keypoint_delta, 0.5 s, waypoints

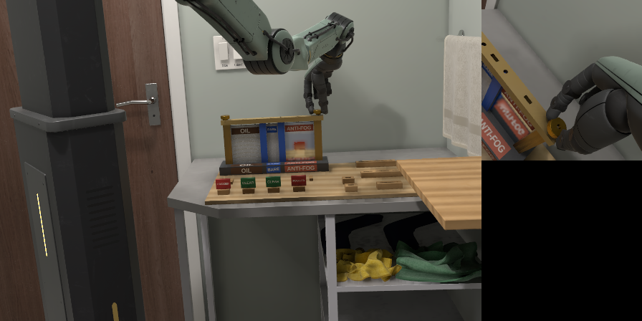R 216 245 1689, 1 100 0, -25 0 97, 0, tips 5 42 149, 35 68 150, 8 54 84, -13 50 75. Base. Camera 444, -2 23 97, 100 7 0

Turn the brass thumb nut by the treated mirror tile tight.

R502501501496499498496499498t518508496i489492496m500500499r500500500 B500500500
